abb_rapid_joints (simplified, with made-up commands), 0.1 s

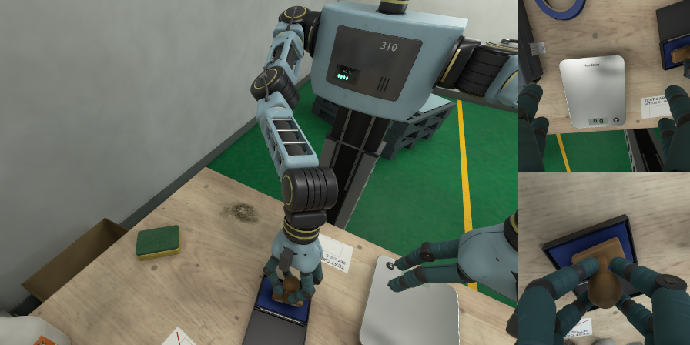R joints 69 -15 -64 37 -130 77 137, 588 94 971, 20 13 -97, -1 99 13, 9, tips 19 -12 131, 19 14 131, -19 14 131, -19 -14 131. L joints 93 46 -81 76 -91 101 -60, 556 291 1130, 0 0 -100, 0 -100 0, 112, tips 19 66 131, 19 -66 131, -19 -66 131, -19 66 131. Torso joints 793. Camera 810 148 1450, -63 -41 -67, -58 81 5
T_ROB_R: MoveAbsJ [68.7,-14.7,-64.1,37.1,-130.5,77.5,137.1], v10, fine, tool0;
T_ROB_R: g_MoveTo 9.5;
T_ROB_R: Set_thumb [18.6,-12.0,131.2];
T_ROB_R: Set_index [18.6,13.7,131.4];
T_ROB_R: Set_middle [-18.6,13.7,131.4];
T_ROB_R: Set_ring [-18.6,-13.7,131.4];
T_ROB_L: MoveAbsJ [92.8,46.2,-81.3,76.3,-90.7,100.8,-59.9], v10, fine, tool0;
T_ROB_L: g_MoveTo 111.7;
T_ROB_L: Set_thumb [18.6,66.1,131.0];
T_ROB_L: Set_index [18.6,-66.1,131.0];
T_ROB_L: Set_middle [-18.6,-66.1,131.0];
T_ROB_L: Set_ring [-18.6,66.2,131.0];
Set_torso [793.1];

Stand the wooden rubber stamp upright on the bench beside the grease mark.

T_ROB_R: g_MoveTo 0.2;
T_ROB_R: Set_thumb [18.6,-7.0,131.2];
T_ROB_R: Set_index [18.6,7.7,131.4];
T_ROB_R: Set_middle [-18.6,7.7,131.4];
T_ROB_R: Set_ring [-18.6,-7.7,131.4];
